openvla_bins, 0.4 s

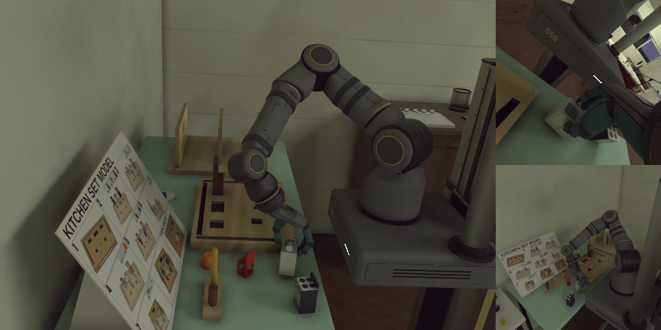R 93 181 1020, -6 91 41, 98 13 -13, 29, tips 13 18 104, 17 59 105, 3 59 105. Base. Camera 621, 6 -91 -41

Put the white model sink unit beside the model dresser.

118 107 135 125 174 148 46 128 128 128 128 128 128 128 128 128 128 128 128
